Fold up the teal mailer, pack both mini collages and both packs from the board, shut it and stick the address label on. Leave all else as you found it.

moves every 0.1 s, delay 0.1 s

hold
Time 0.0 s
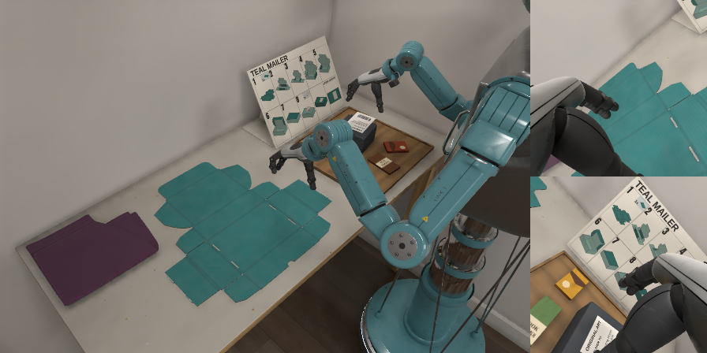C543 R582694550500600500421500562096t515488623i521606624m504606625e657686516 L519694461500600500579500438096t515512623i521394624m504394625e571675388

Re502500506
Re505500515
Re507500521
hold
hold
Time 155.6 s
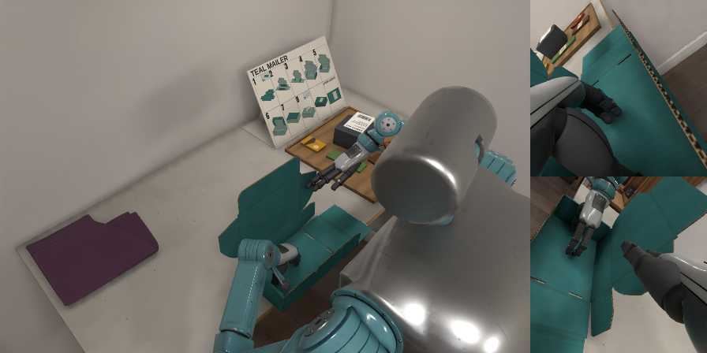C543 R551716475487599495408486463030t555604575i527643597m506653602e641685459 L512746419501600502441502419084t515503624i521404625m504404625e481706331

R493502512 Lm498491501
R508501504m497500499
R526502503 Lt501493501
R537504508498501499500m497500499
R537514518488501496500m498500501
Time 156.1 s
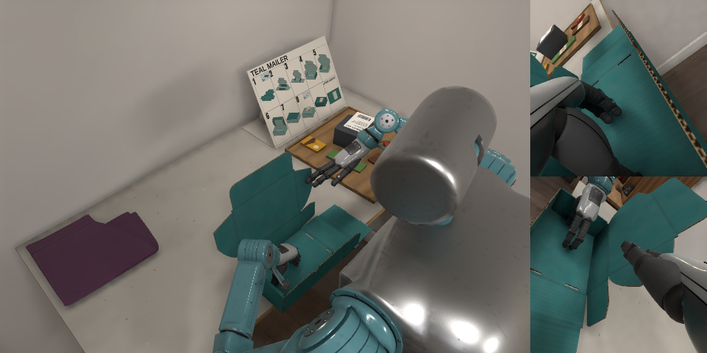C543 R559717479487599494408486464029t555604575i527643597m503653602e646682458 L512746419501600502441502419084t515503624i521404625m504404626e481706331

R529523524477502493500m500501500 Lm499492500
R513527521471504490500m502500501 Lt501493501
R499528513470506488500
R488528507471507487500
R483528504472507487500m500500499
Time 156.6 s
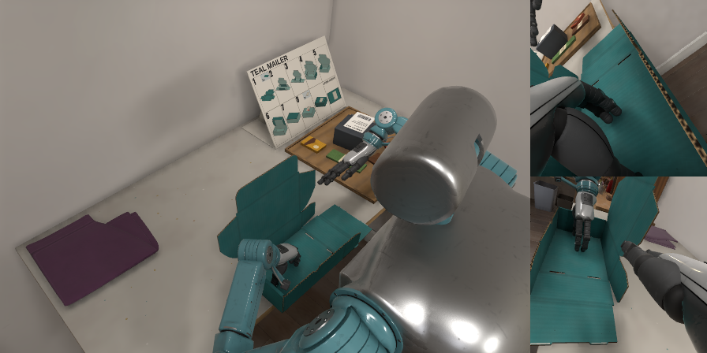C543 R565729485500586450403487478030t555604575i527643597m504654602e631687463 L512746419500600502441502419084t515503624i521404625m504403625e481706331

R481532501477505489500
R481537497483501491500m500500499
R481538489491496495500
R484533482498492498500
R500521481501493499500
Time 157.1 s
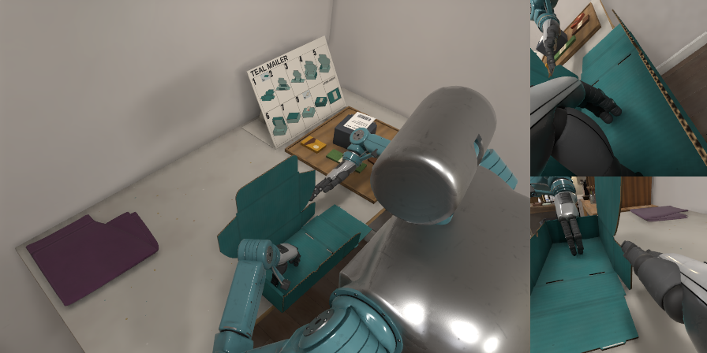C543 R556745480511569429402494479030t555604575i527643597m504653601e606692465 L512746419501600502441502419085t515503624i521404625m504403625e481706331

R516508482501494499500
R521502480500494500500i500501499 Lt500493501m498493500
R516501475500494500500
R509501470499495500500i501500499
R503500468499496500500
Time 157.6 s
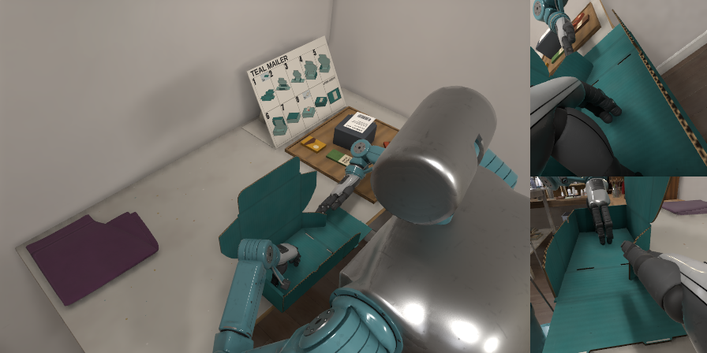C543 R564747467519570431405495469031t555604575i526645595m504653601e619696459 L512746419500600501441501419085t515503624i521404625m504403625e481706332

R494500469i501499501
R487500474i501498502 Lm499494501
R480501480m501499502
R476501487i500499501
R474501494
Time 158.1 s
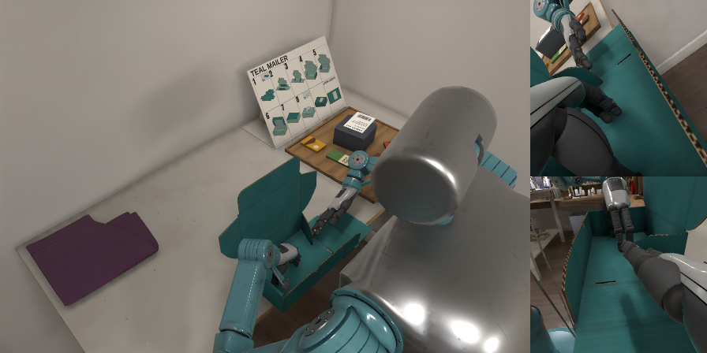C543 R558747455520570431406495467029t555604575i527643597m504653603e623699455 L512746419500600502441501419085t515503624i521404625m504403625e481706332

R475501499m500501499 Lt500492501
R478501503 Lm499495501
R484501505
R500501502
R516501498m500502498
